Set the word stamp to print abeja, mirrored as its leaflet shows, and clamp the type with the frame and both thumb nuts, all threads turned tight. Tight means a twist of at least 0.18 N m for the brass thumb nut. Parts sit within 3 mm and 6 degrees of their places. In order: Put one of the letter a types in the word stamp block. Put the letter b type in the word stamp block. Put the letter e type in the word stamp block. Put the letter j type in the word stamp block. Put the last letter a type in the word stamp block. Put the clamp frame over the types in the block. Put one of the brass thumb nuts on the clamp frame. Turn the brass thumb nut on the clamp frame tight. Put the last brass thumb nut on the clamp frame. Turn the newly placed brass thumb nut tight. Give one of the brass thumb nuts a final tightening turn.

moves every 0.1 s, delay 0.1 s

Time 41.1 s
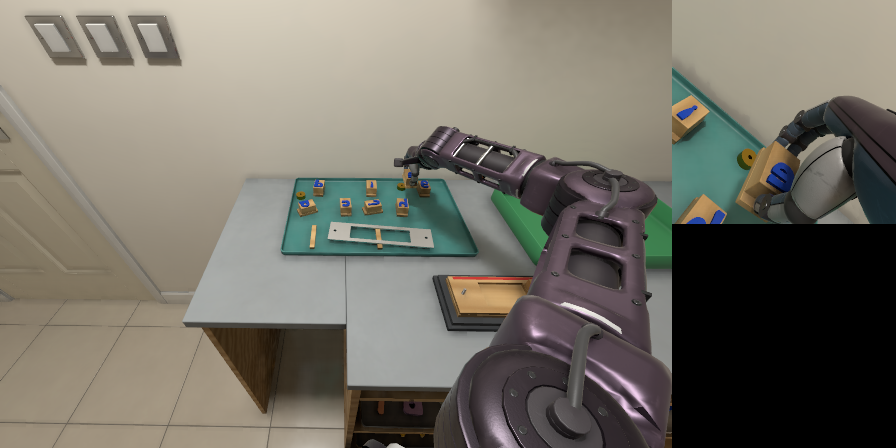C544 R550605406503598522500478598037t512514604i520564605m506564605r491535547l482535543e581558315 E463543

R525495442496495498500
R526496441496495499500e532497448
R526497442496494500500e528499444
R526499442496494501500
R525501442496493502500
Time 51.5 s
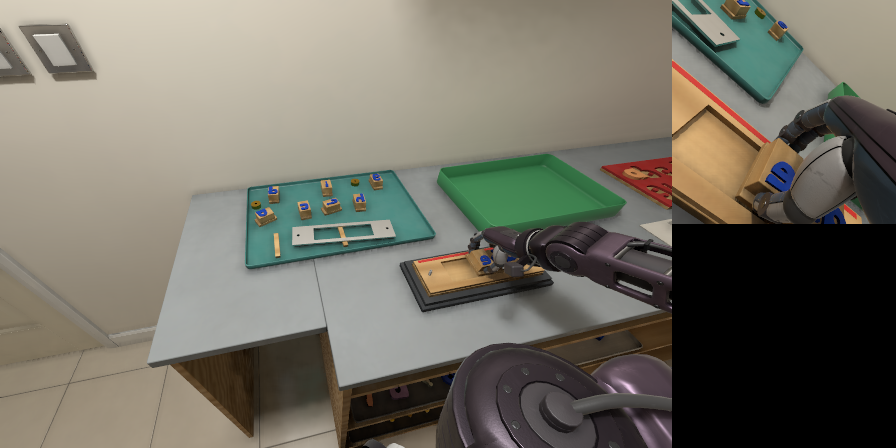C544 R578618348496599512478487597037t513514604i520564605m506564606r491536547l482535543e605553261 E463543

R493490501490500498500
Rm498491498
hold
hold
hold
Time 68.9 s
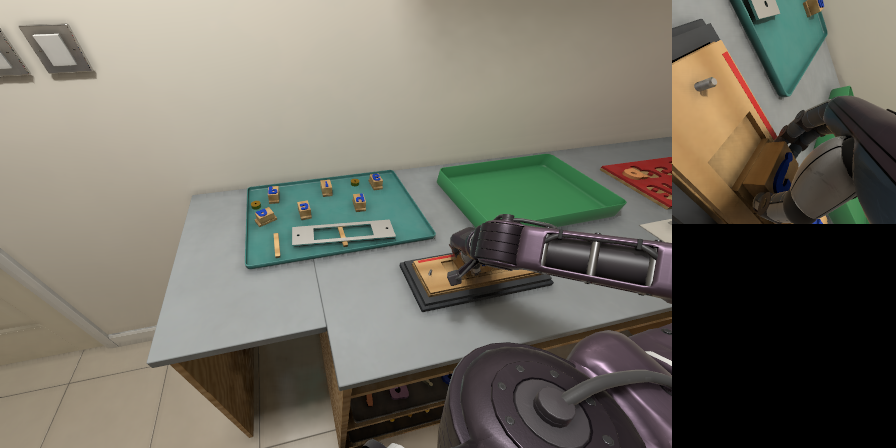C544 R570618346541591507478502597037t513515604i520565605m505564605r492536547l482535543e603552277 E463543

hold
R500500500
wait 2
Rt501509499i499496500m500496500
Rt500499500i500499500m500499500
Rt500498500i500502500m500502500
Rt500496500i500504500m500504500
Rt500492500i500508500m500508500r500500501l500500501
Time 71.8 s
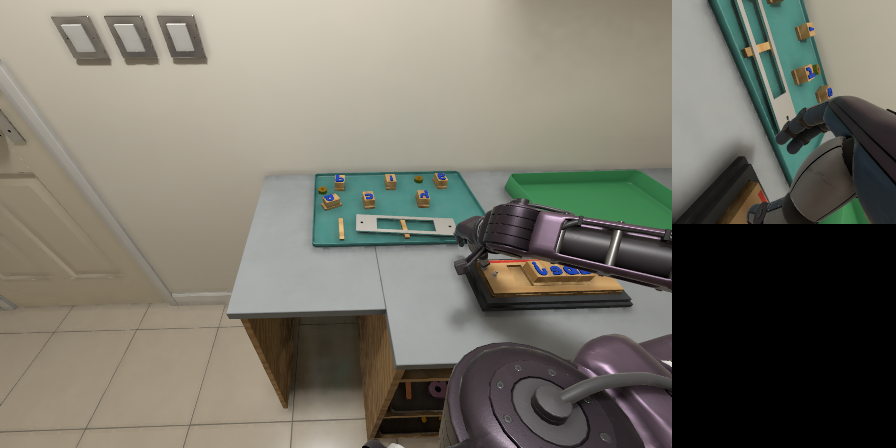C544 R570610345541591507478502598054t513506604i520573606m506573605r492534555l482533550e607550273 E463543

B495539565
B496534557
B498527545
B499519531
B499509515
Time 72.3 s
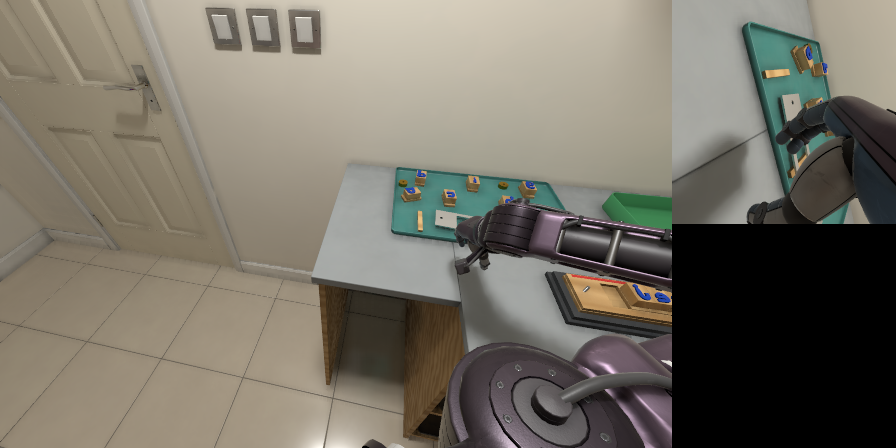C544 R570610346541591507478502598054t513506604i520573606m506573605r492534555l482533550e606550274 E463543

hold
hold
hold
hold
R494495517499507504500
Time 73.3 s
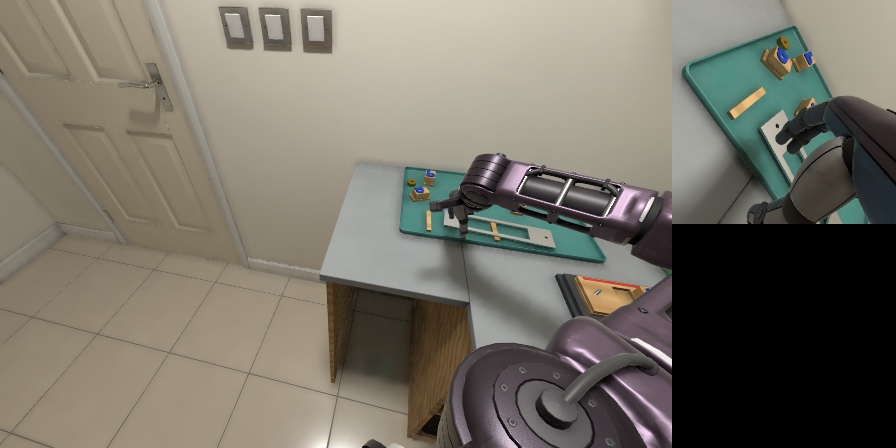C544 R567607367520598493513504599054t513506604i520573606m506573605r492534555l482533550e598554291 E463543

R496496563507537517500
R496498563510539516500
R496501561513540513500
R497504558515541510500
R496508552515540507500
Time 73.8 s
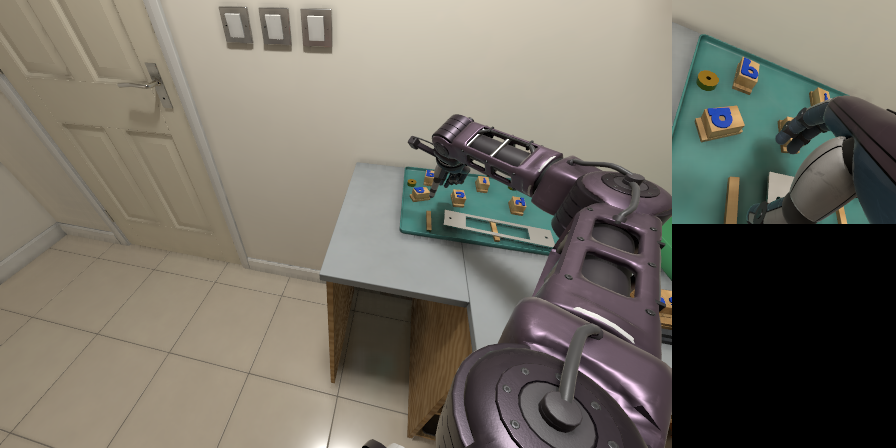C544 R564607399489599505571504570054t513506604i520573606m506573605r492534555l482533550e581558315 E463543

R496512543515537505500e446508536
R497514529513529502500e455508525
R498512517510521500500
R499509506505511500500
hold
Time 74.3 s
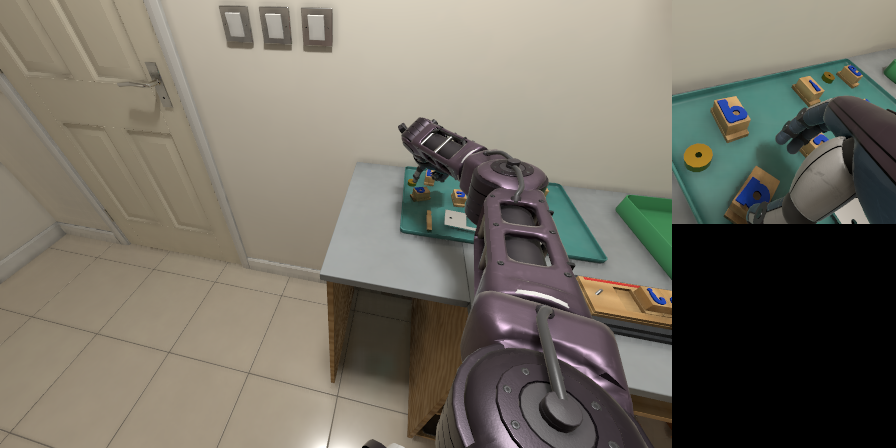C544 R563613417491595529596501526054t513506604i520573606m506573605r492534555l482533550e558562330 E463543

hold
R501499498501500499500
hold
hold
hold
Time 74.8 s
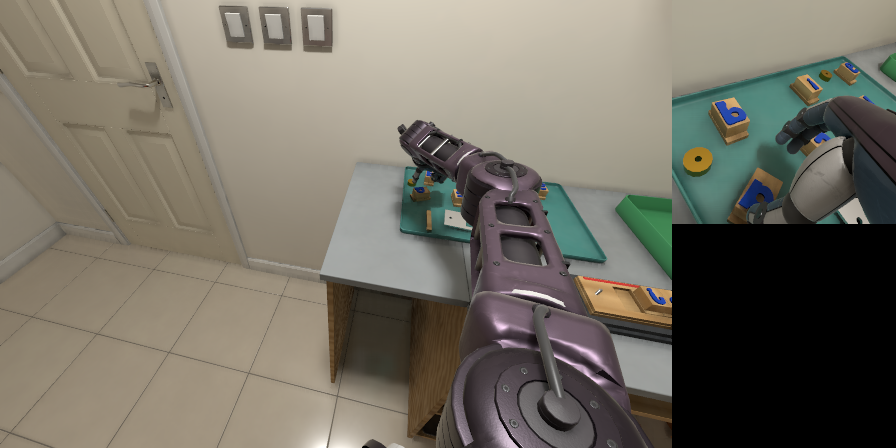C544 R563613417492595531597500525054t513506604i520573606m506573605r492534555l482533550e557563330 E463543

hold
hold
R500498498
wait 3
R498509499500502500500
R497519499500504500500
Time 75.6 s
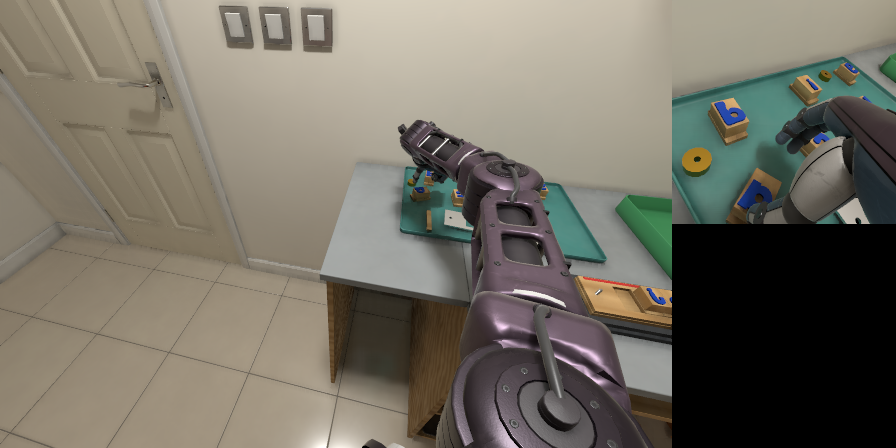C544 R563613417492595531597500525054t513506604i520573606m506573605r492534555l482533550e557563330 E463543

R497524499500504500500
R498522499
R499516499
R499509499
R499504498
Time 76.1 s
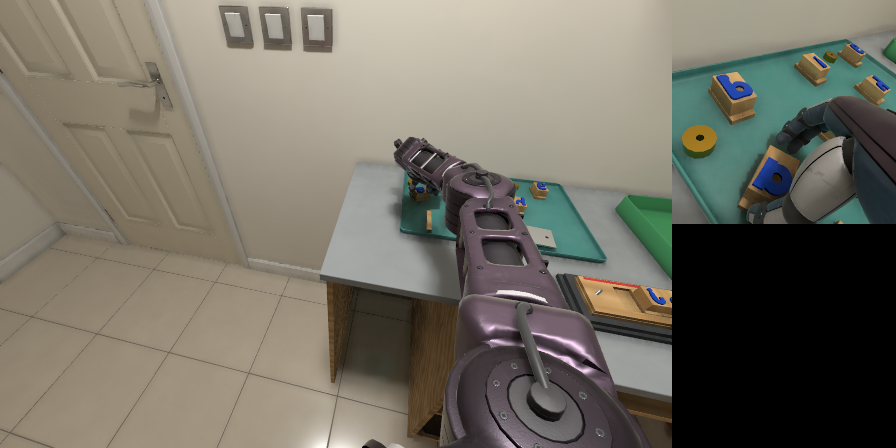C544 R563624417493595531598500521054t513506604i520573606m506573605r492534555l482533550e552568331 E463543

hold
hold
hold
Rt500512500i500489500m500488500
hold
Rt500511500i500490500m500490500
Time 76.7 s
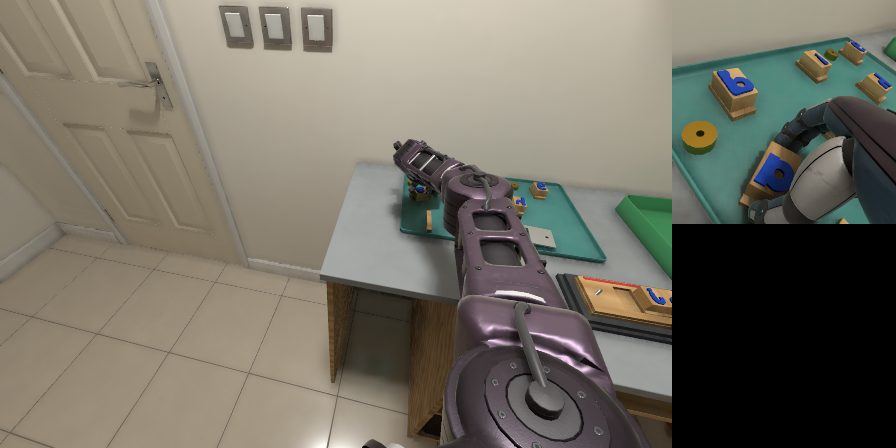C544 R562624417493595531598500521043t513511605i520567606m506567606r492534555l482533550e551569331 E463543

Rt500499500i500499500m500499500
Rt500506499i499497499m499497499l500500499
R500499499t501514498i499494499m499494498r500500497l500500498
Rt501518496i499492498m499492497l501500498
Rt501517497l501500498
R500496498t501518496i499490498m500491497r500500498l501500498
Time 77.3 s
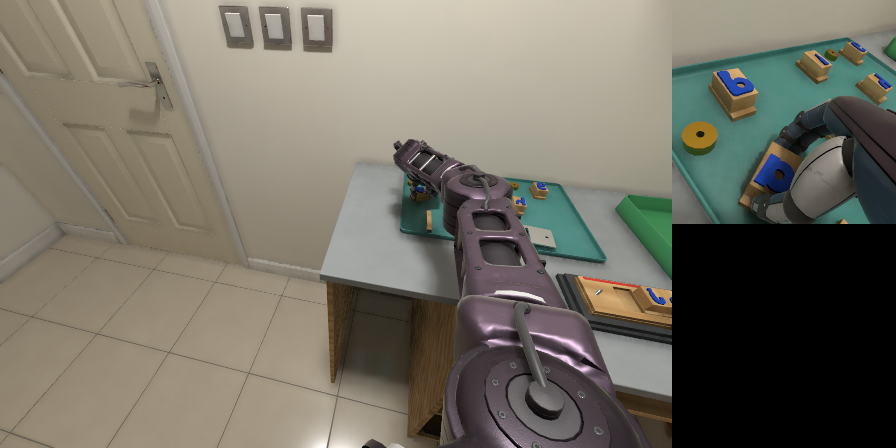C544 R563624417493595531598500521037t513514605i520564605m505563605r492534553l482533549e551569332 E463543

R500490498m500491498r500500498
R500481498r500500498l500500498
R499471498
R500464499t501517497r500500498l500500498
R500463499
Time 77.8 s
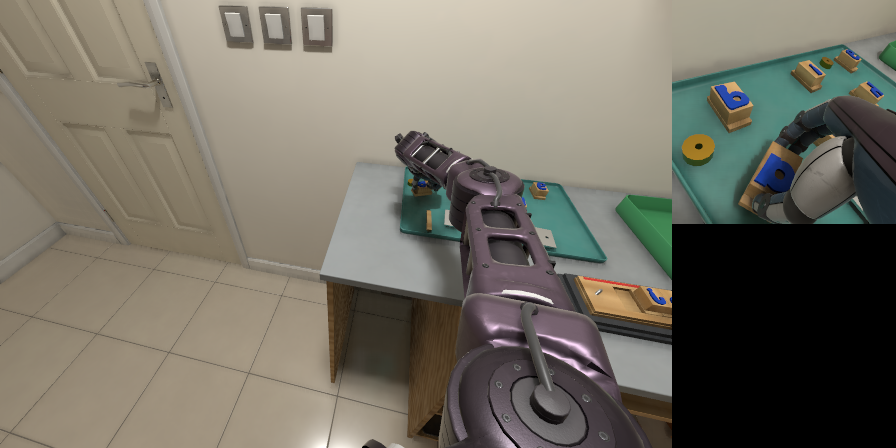C544 R563618417493595531598500521037t513514604i520563605m505563605r492534550l482533546e554565331 E463543

R500470498
R499485498r500501498l500501499
hold
hold
R499499499
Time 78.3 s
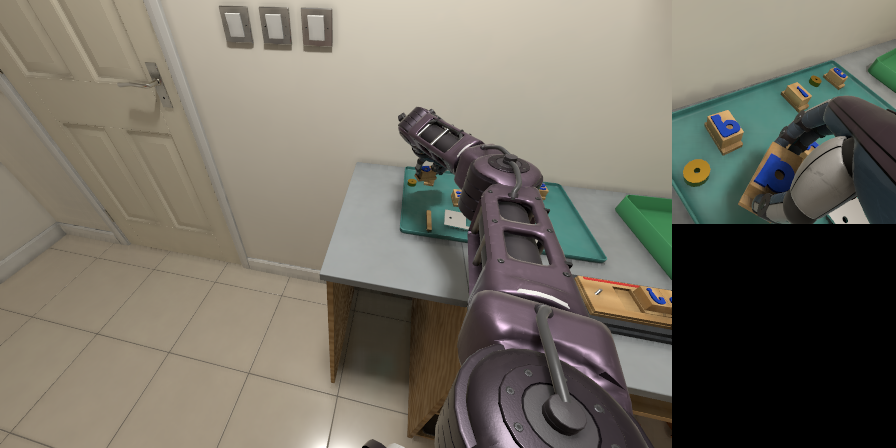C544 R563606417493595531598500521037t513514604i520563605m505563605r492535548l482534544e556561331 E463543

R502498498t500518497i499491499r499501499l500501499
R517497495500497500500
R535497490500493500500
R550496479500488501500
R555494469501484501500
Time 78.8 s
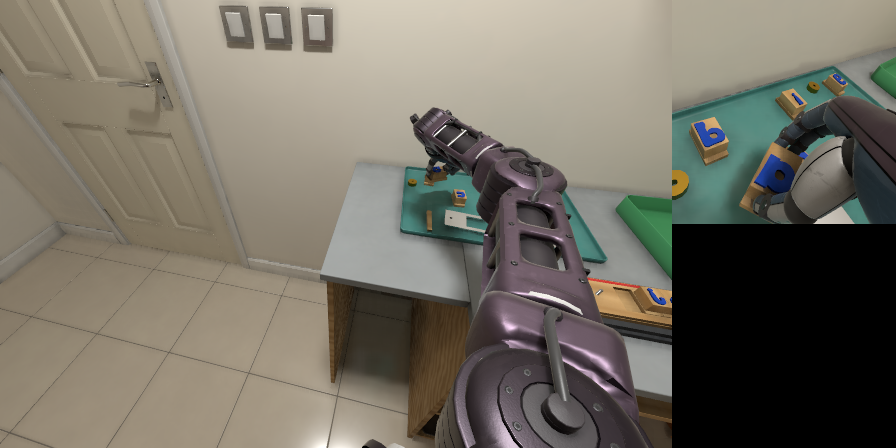C544 R572606414492595530596500527037t512513605i520563606m505563605r491536547l482535543e562560328 E463543

R554493460501482502500
R550493455500481502500
R547494451500480502500
R543495449500480501500
R540496447499480501500e532494443
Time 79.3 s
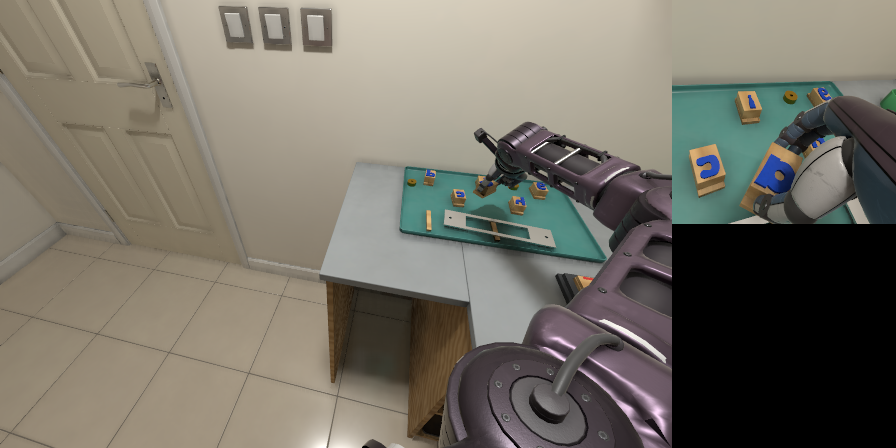C544 R597603394480594526583502556037t512514605i520563606m505563605r491536547l482535543e591555304 E463543

R538496446498480501500e525500446
R537498445497480501500e519503448
R536498444497480500500e514504451
R534499444497480500500e510509458
R533500444496480499500t502518496
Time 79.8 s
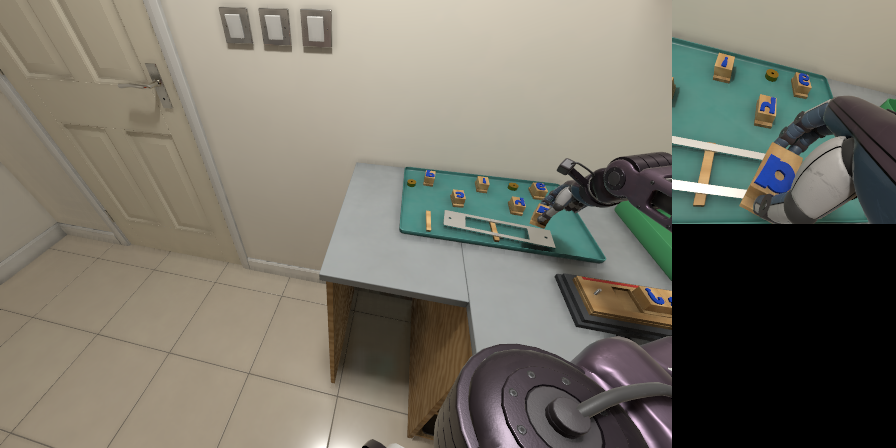C544 R617602366473595515559504581037t512514605i520563606m505563605r491536547l482535543e603554276 E463543

R531502445495480498500
R531504445495481497500
R532507445496482497500
R532510447496483497500
R526511459497487498500
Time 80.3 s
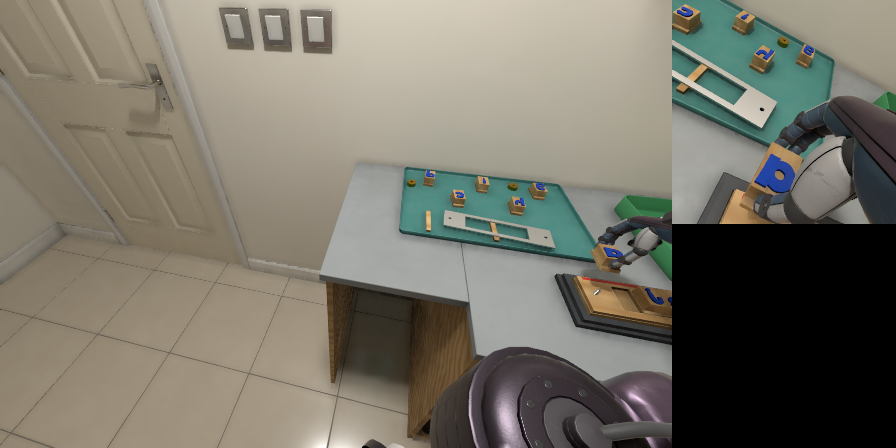C544 R634605337474597500530508595037t512514604i520563606m505563605r491536547l482535543e605560259 E463543

R518510472498491499500
R509505487499495499500
R502501496
hold
hold
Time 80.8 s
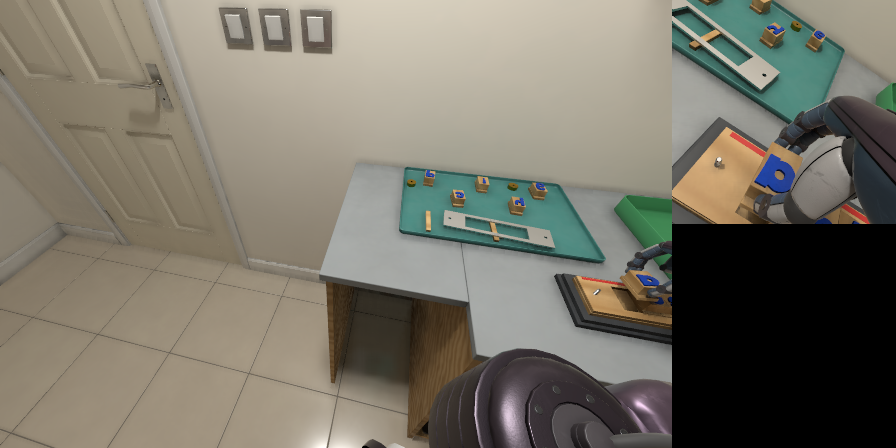C544 R641608327476597495519510598037t512514604i520563606m505563605r491536547l482535543e605564256 E463543

hold
hold
hold
R498500501
hold
R498499501
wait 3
R500506500499501500500
R501512500499502500500
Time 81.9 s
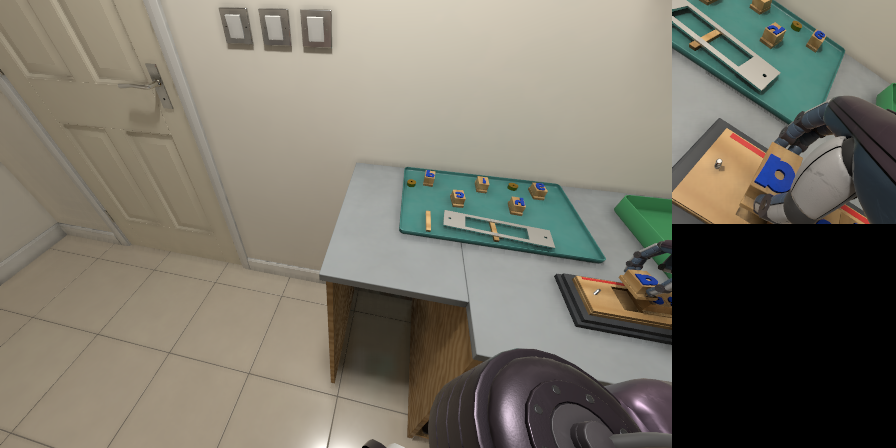C544 R641608327476597495519510598037t512514604i520563606m505563605r491536547l482535543e605564256 E463543

R502514499
R503512499
R503509499
R502506499
R500504499
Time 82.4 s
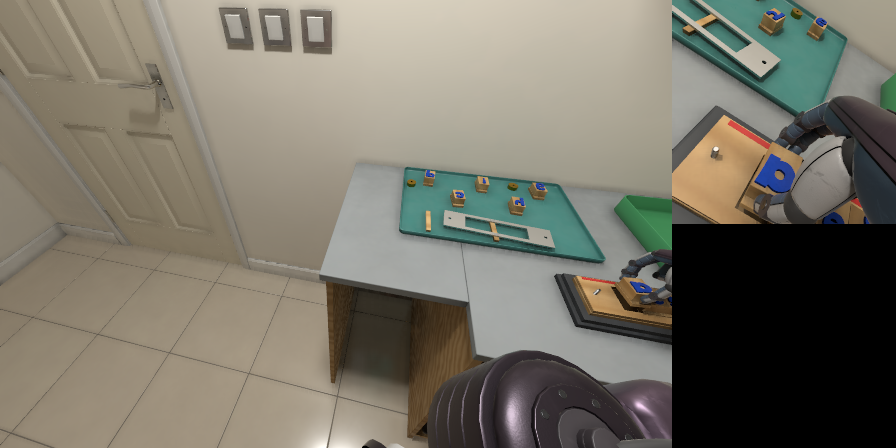C544 R643615327476597494521511597037t512514604i520563606m505563605r491536547l482535543e605567258 E463543

R499504500
R499504500
R498503501
R498501502
R499500502501500501500
